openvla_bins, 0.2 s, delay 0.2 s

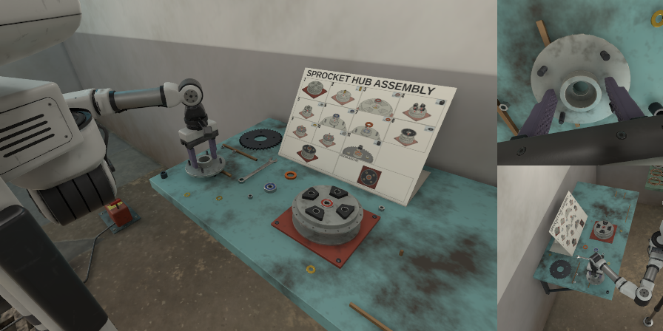R -143 -20 880, 8 83 55, -73 43 -54, 64. Base. Camera 500, -9 -83 -55

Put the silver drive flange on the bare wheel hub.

128 128 128 128 128 128 57 128 128 128
